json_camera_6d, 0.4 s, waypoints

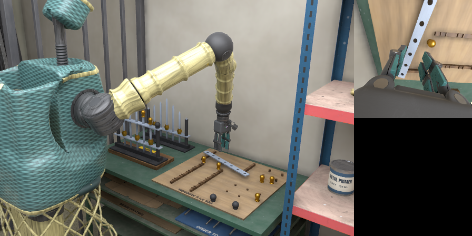R 235 149 2000, -1 94 34, -79 20 -58, 41. Base. Camera 915, 0 -94 -33
{"arm": {"position": [0.235, 0.149, 2.000], "rotation": [0.610, 0.274, -0.744, -0.792, 0.200, -0.576], "gripper": 0.041}, "base": [0.000, 0.000, 0.000]}

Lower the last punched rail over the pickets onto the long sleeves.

{"arm": {"position": [0.255, 0.181, 1.987], "rotation": [0.558, 0.272, -0.784, -0.830, 0.185, -0.527], "gripper": 0.041}, "base": [0.000, 0.000, 0.000]}
